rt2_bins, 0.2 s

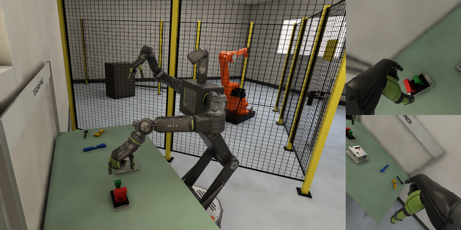R 364 -355 418, 0 -1 -100, 97 26 0, 72, tips 15 -12 123, 15 105 124, 6 44 74, -10 40 66, -22 39 60. L 622 369 149, -1 0 -100, -100 0 1, 55, tips 15 1 124, 15 -95 125, 6 -43 75, -10 -40 66, -21 -39 60. Base. Camera 763 1143 680, -41 -85 -33, -91 41 5

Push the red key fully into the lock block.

0 128 128 128 128 128 128 66 128 128 128 128 128 128 128 128 128 128 128 128 128 128 128 136 149 110 128 128 128 108 128 128 128 128 128 128 128 128 128 128 128 128 128 128 128 128 128 128
